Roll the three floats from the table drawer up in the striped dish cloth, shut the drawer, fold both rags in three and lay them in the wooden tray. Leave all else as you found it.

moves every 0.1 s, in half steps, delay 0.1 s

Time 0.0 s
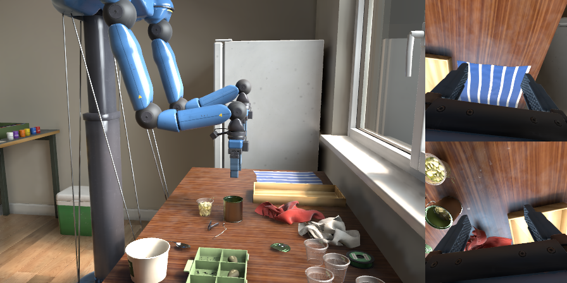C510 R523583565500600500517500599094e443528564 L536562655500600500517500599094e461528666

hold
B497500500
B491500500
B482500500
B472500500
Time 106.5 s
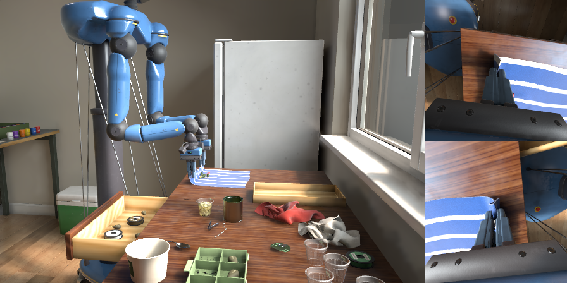C510 R477605637500600501401500517008e396550629 L487605695500600499599500483002e419550740

R521492497504500524500 L520492496504500524500
R521496497504500524500 L520496496505500526500
R520498496505500526500 L521498497505500526500
R520500496504500524500 L521498497504500524500
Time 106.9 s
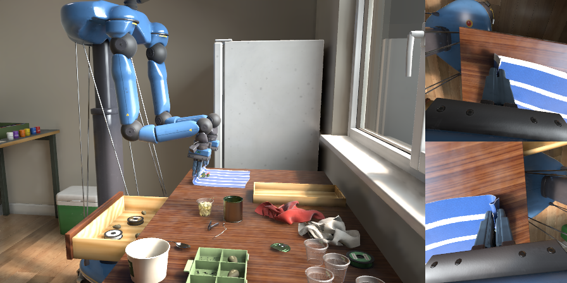C510 R482604636481598504403480517008e411550630 L492604694480598503597520483002e432550732

R519502498503500523500 L520502496504500524500
R513502499502500514500 L518504496503500523500
L513502499501500513500
L503498501502500504500
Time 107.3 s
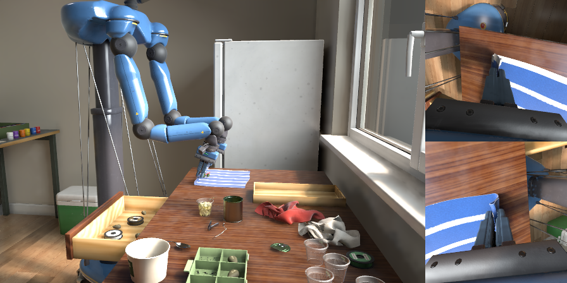C510 R485605635467594506407467516008e424548630 L496605693464593506592537484002e445547726

L498498501
hold
hold
hold
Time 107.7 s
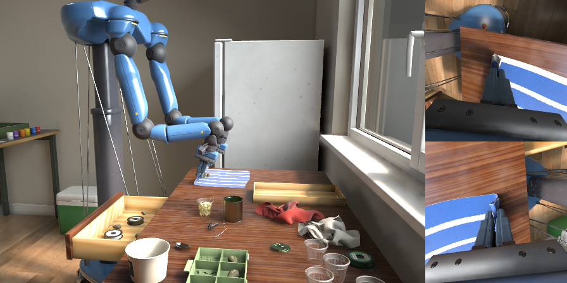C510 R485604635468594506407467516008e424548630 L496604693463593506591537484002e446547725

hold
R500502500
Re502486499 Le500486500
Re502474499 Le502474499
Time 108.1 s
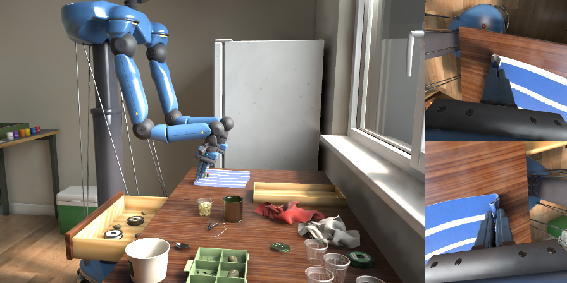C510 R485605635468594506407467516008e424547630 L496605693463593506591537484002e446546725

Re503468501 Le502468499
Re503470501 Le502470499
R500498500e503472501 Le502472499
Re502478499 L500498500e502478499
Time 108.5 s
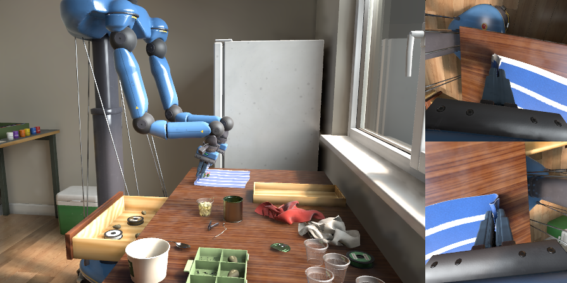C510 R485605635467594506407467516008e425541630 L496605693463593506591537484002e447539725

Le500488500
hold
L498500501
hold
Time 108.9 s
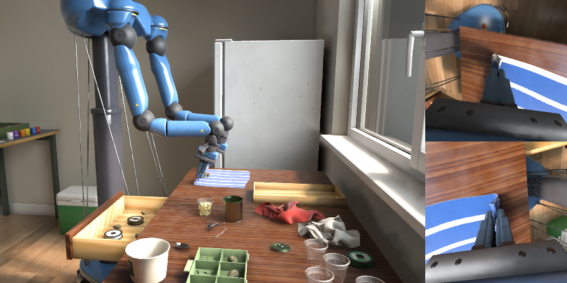C510 R485605635468594506407467516008e425539630 L496604693463593506591537484002e447537725

hold
R500500500501500502500 L500498500
R504500500501500506500 L504498498500500504500
R512498497501500508500 L510500498501500508500
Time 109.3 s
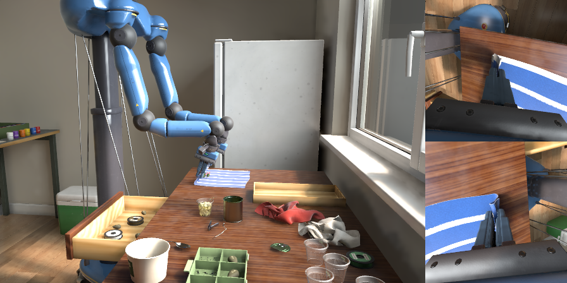C510 R485605636466594506408465516008e426539630 L496604693462592506591538484002e448537724

R518500496502500514500 L518502496501502513500
R520502496502500519500 L522504495503502516500
R523504497502500519500 L520504496503500516500
R521504497504500518500 L518504496503500516500
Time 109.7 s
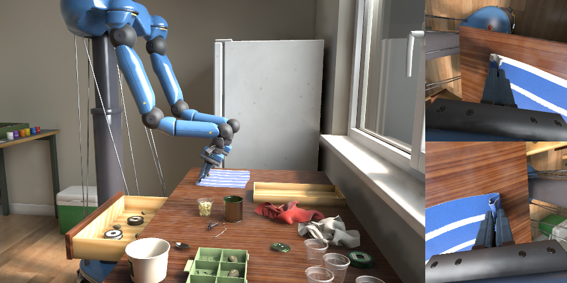C510 R490605635454589508413453515008e439535630 L501605692452587508586549484002e459533720

R518506496504500518500 L516506497503500516500
R516508497504500518500 L514506498503500516500
R514506498503500516500 L511506500503500512500
R510504498502500510500 L506504499501500508500
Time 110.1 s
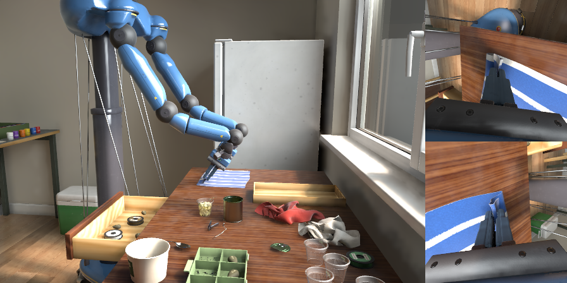C510 R494607634442581510420441514008e454528629 L504607692442581510580559486002e472524715

R502502499500500504500
hold
R500498500500500500500 L498500501500500500500
R500500500
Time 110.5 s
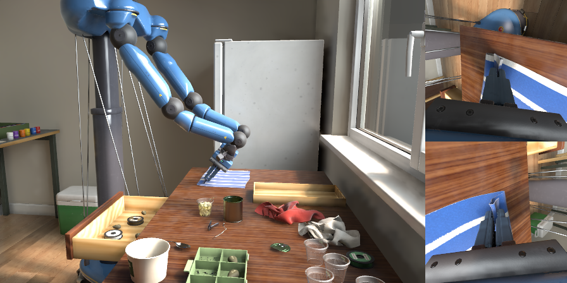C510 R494607634440580510422439514008e457526629 L504607692441580510579560486002e474523714

hold
hold
hold
hold
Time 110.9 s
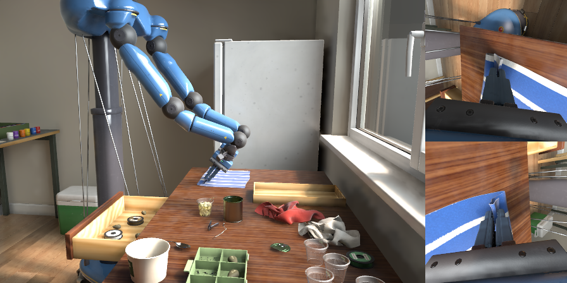C510 R494607634440580510422439514008e457525629 L504607692441580510578560486002e474522714

R498498501
R500500500
R504504498 L504504498
R506506499500500500516 L508506499500500500522
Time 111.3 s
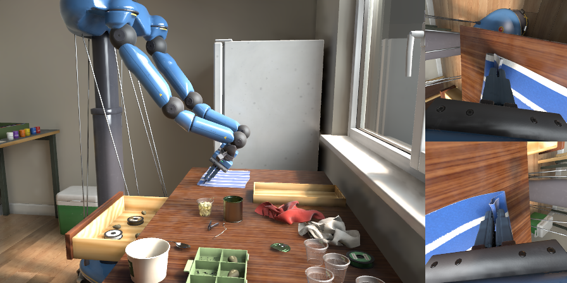C510 R494608634440580510422439514008e457525629 L504607692441580510579560486002e474522714

hold
hold
R500498500
hold
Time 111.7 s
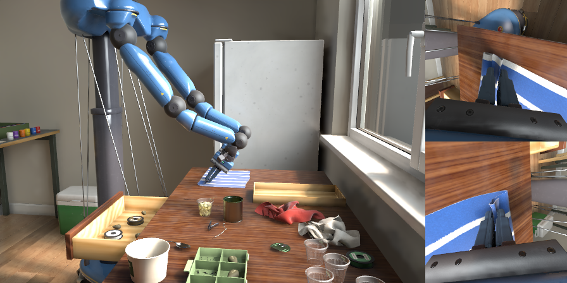C510 R495608634440579511422439514011e459524629 L505608692441580510579560486018e477520713

hold
hold
hold
hold
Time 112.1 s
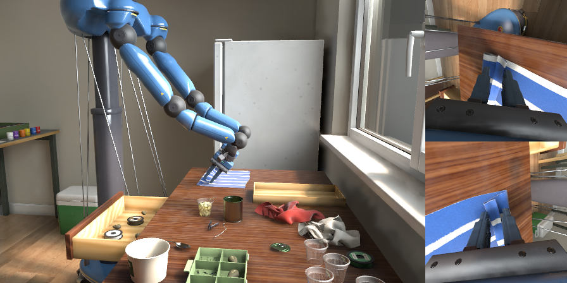C510 R495608634440580510422439514024e459524629 L505608692441580510579560486024e477520713

R508494499500500496500 L508494499500500496500
R518488496498500490500 L518488496498500490500
R524482496496500482500 L524482496497500484500
R523478497496500476503 L523478497497500477503
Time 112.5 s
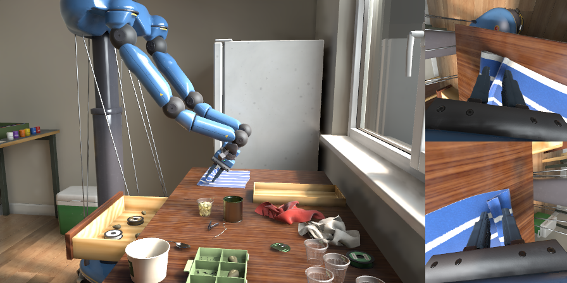C510 R498606633445583510419444514024e458525629 L508606691445583509582556485024e475522714

R512476501496500471500 L511476495496500471500
R498476505494500467507 L495476493494500467507
R487478510494500466500 L484478494493500464500
R480478515493500464510 L477478493495500463503
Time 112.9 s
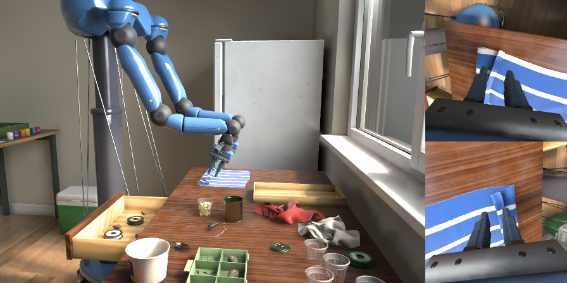C510 R500601634465594506408465516029e443533630 L510601690465594506592535483031e461531719

R478482519495500463500 L472482491495500463500
R475488518495500463503 L470488491493500464500
R475494518493500464500 L470494491493500464500
R477496517494500466500 L472496491493500464504
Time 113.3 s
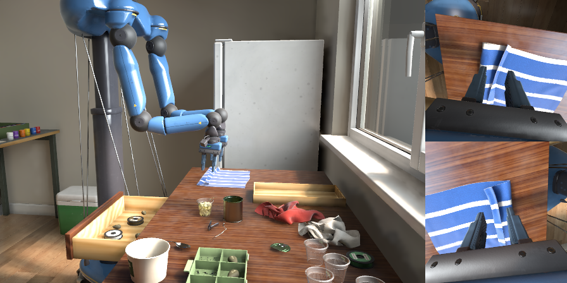C510 R494598638497600500402497517037e416541631 L503597688497600500598503482034e436540729

R474500516495500465500 L471500493495500465500
R472502517495500463503 L469502494495500465500
R470504516493500464500 L467504495493500464500
R468506516493500464500 L465506496493500464504
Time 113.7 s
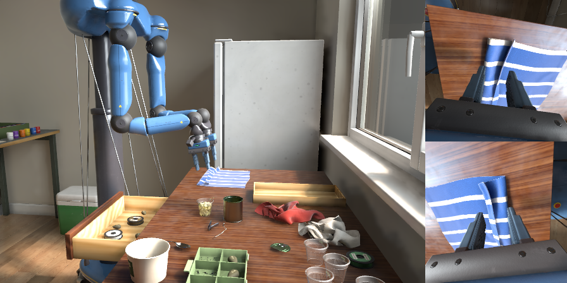C510 R489598641521598496404521517040e401541629 L497597687521598497596479483038e424541736

R466508517495500463500 L463510495493500464500
R466510517495500465503 L461510495494500466500
R469512514495500469500 L463512496495500469500
R473512512498500475500 L471512498495500474500
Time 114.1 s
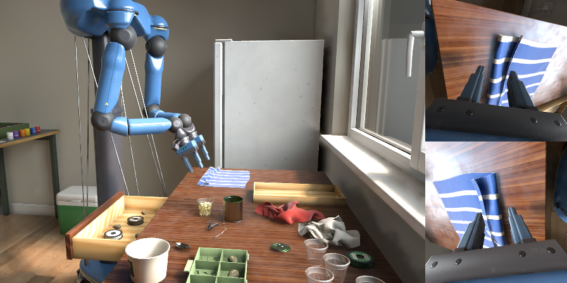C510 R481600645546588491413547515043e382538621 L488599686546588492587453485042e412539750

R480510509498498481500 L479510498496500482500
R487508506499498487500 L486508498497500488500
R493504503499500494500
hold
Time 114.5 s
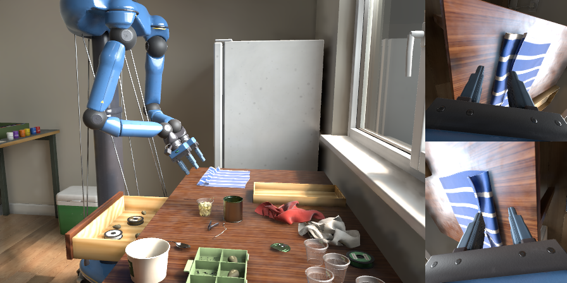C510 R477602647557581491420558514043e377535613 L484602685557581490580442486042e411538758

L500498500
R500500500
R500500500500500500503 L500500500500502500503
R503498503500500504500 L501498497501502502500
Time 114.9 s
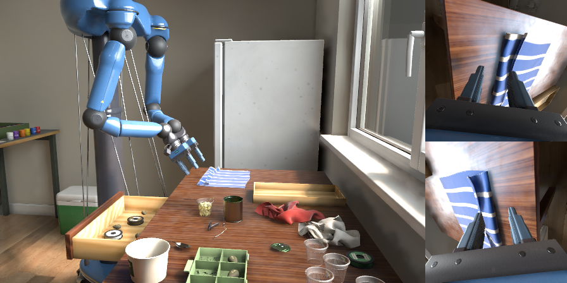C510 R477602647558581490420558514043e377535612 L484601685557581490580442486042e411537759

R508498503501500508506 L505498496501500506507
R513496505503500512500 L511496491501500513500
R516496506503500516506 L515496489504500518506
R520494506503500521500 L516494486505500522500
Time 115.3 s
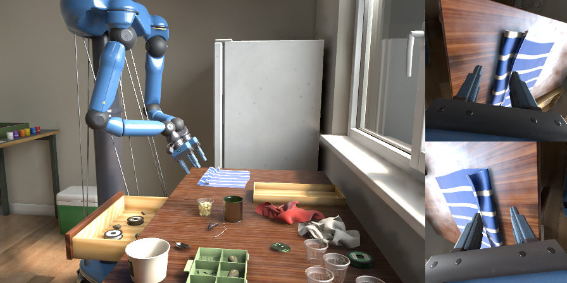C510 R480601648550586492415551515055e380536617 L486601683550586491585449485055e412539754

R522496506502500525505 L518496486504500524505
R522498506504500524500 L521498488504500524500
R523500503504500524503 L520500491504500524503
R522500501505500526500 L521500493505498526500
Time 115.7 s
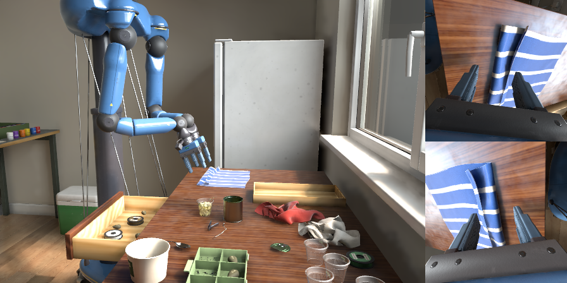C510 R485600649533594494407534516063e390540624 L490600681533594494593466483063e417541744

R523502498503500527500 L522502495505498526500
R524504496504500529500 L524504496506500528500
R524506496504500529503 L524506496506500528503
R520508496504500524500 L520508496504500524500
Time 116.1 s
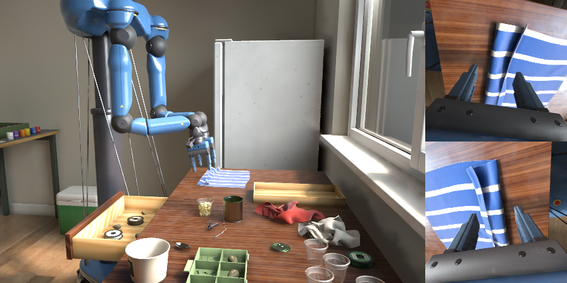C510 R490601648512599498402512517066e405541630 L495601680512599498598488483066e428541733

R515512495504500520500 L514512498503500521500
R508520499501500513500 L508518499501500513500
R504526500501500506500 L504526500501500506500
R500532500502500504500 L502532499502500504500
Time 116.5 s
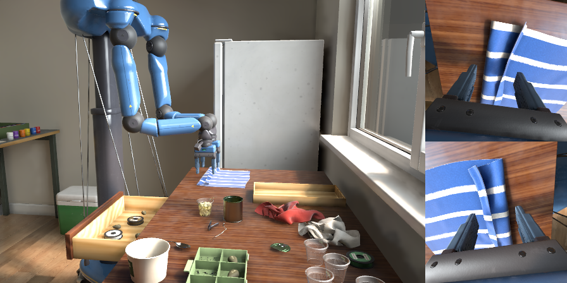C510 R492606648501600500401501517066e414541632 L498606679501600499598499483066e434540728

R500534500 L500534500
R500528500501500502500 L500528500501500502500
R500520500 L500520500
L502510499
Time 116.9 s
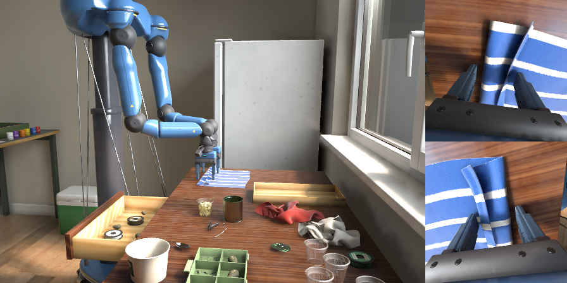C510 R493612648499600501401499517066e415541632 L498612679499600500598501483066e436540727

R500502500
L498500501
hold
R500500500498500501497 L500500500500500500497
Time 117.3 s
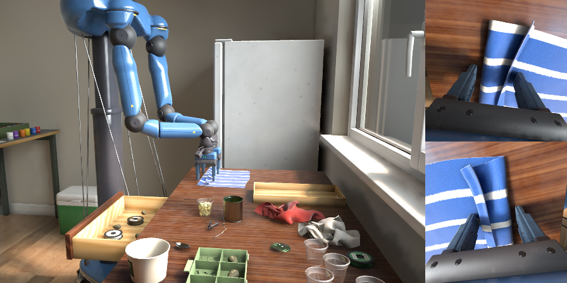C510 R493612648500600501401500517066e415541632 L498612679499600500598501483066e436540727

R498500501
L498500501
hold
hold
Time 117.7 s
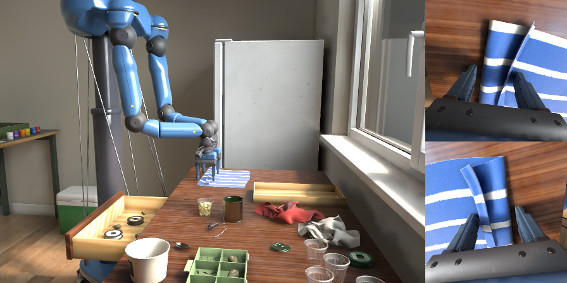C510 R492612648500600500401500517063e415541632 L498612679500600500598500483064e436540727

R500500500500500500497 L500500500500500500497
hold
R498500501500500500497 L498500501500500500497
hold
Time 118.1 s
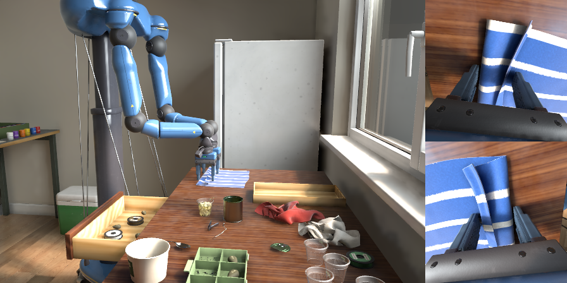C510 R492612648500600500401500517057e415541632 L498612679500600500598500483058e436540727

R497500499500500500497 L497500499500500500497
hold
R500500500500500500497 L500500500500500500497
hold
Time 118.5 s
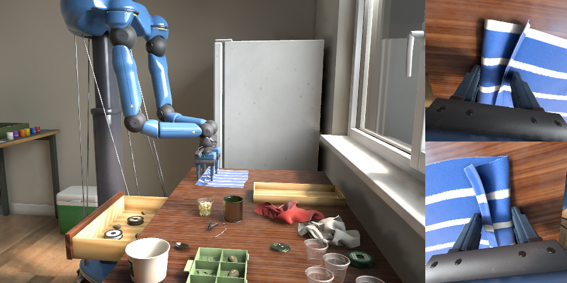C510 R492612648500600500401500517051e415541632 L497612679500600500598500483052e435540727

R500500500500500500497 L500500500500500500497
hold
L500500500500500500497
hold
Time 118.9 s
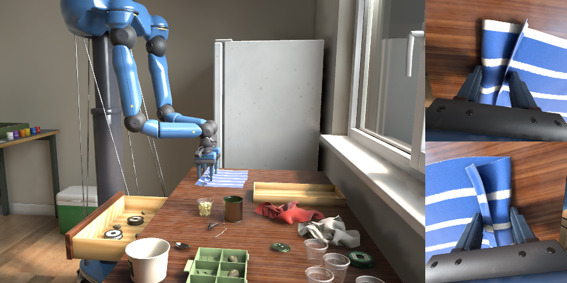C510 R492612648500600500401500517048e415541632 L498612679500600500598500483046e435540727

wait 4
L498500501500500500503
hold
L500500500
hold
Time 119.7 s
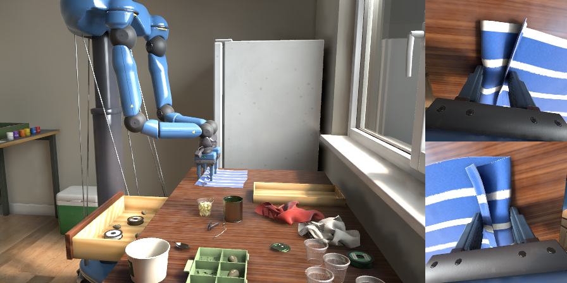C510 R492612648500600500401500517048e415541632 L497612679500600500598500483046e435540728

hold
L500500500500500500497
hold
hold
L500500500500500500509
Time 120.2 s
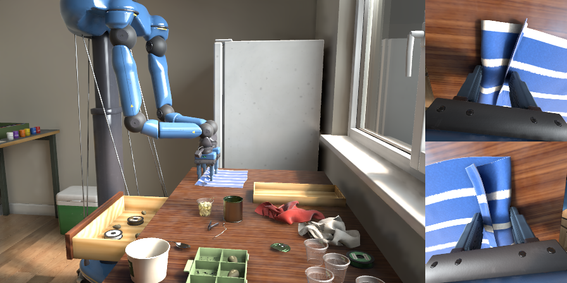C510 R492612648500600500401500517048e415541632 L497612679500600500598500483048e435540728

hold
hold
hold
hold
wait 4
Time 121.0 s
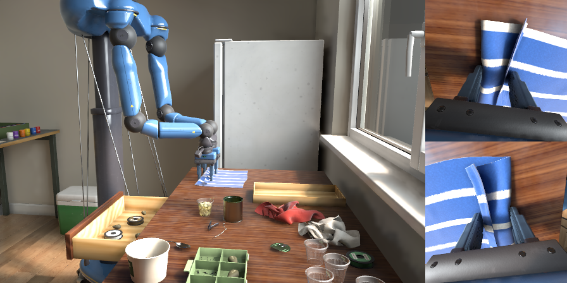C510 R492612648500600500401500517048e415541632 L497612679500600500598500483048e435540728

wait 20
R498500501501500502497 L500500500500500500497
hold
L498500501
hold
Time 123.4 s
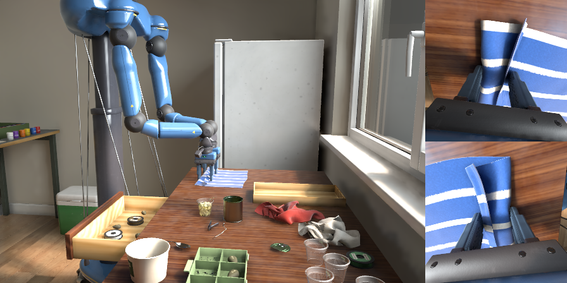C510 R492612648499600500401499517048e415541632 L497612679500600500598500483048e435540728

R498500501500500500497 L498500501501500502497
hold
R500500500500500500497
hold
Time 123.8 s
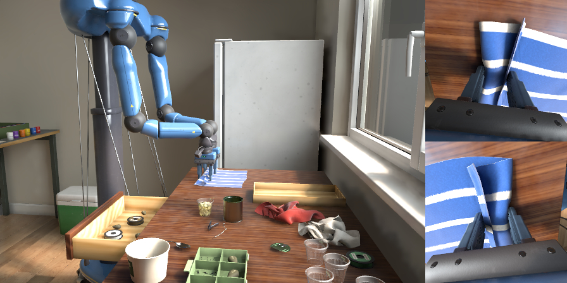C510 R492612648499600500401499517043e415541632 L497612679500600500598501483042e435540727

R500500500500500500497 L500500500500500500497
hold
R498500501500500500497 L497500499500500500497
hold
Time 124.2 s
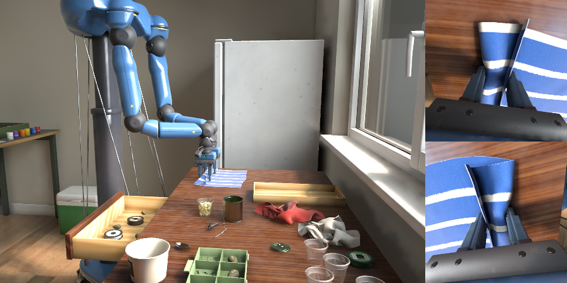C510 R492612648499600500401499517034e415541632 L497612679500600500599500483036e435540728

L500500500
hold
R500500500500500500497 L500500500500500500497
hold
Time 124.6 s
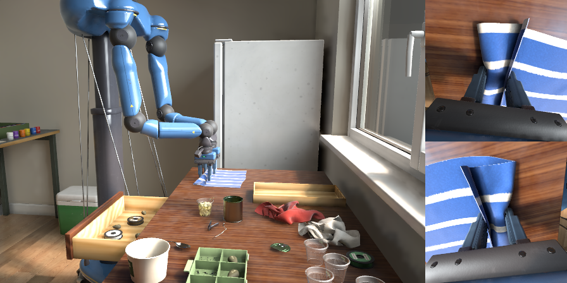C510 R492612648499600500401499517031e415541632 L497612679500600500598500483033e435540728

R497500499500500500497 L498500501500500500497
hold
R498500501500500500497 L498498501500500500497
hold
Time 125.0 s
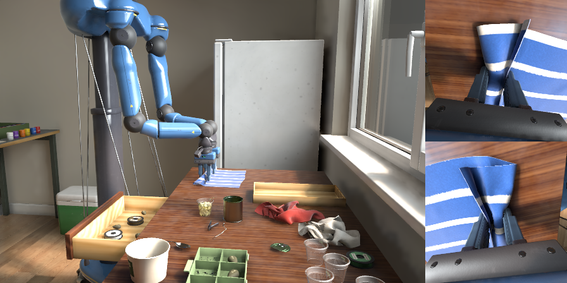C510 R491612648500600500401500517028e414541632 L497612679500600500598500483030e435540728

R500500500500500500497 L500500500500500500497
hold
hold
hold
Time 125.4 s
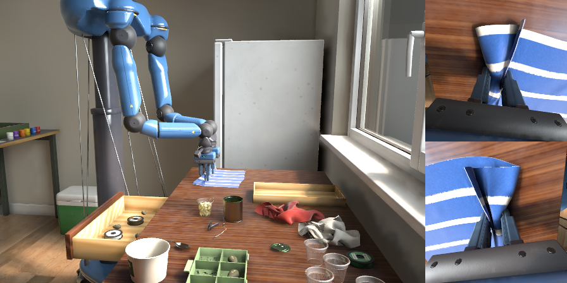C510 R491612648500600500401500517022e414541632 L497612679500600500598500483024e435540728

R500500500500500500497 L500500500500500500497
L498500501
R498500501500500500497 L497500499500500500497
hold
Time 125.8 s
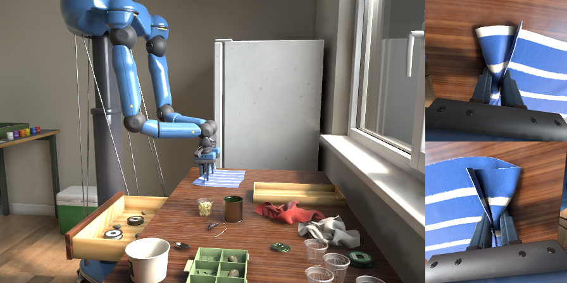C510 R491612648500600500401500517019e414541632 L497612680500600500598500483021e435540728

R498500501500500500497 L500498500500500500497
hold
R500500500500500500497 L500500500500500500497
hold
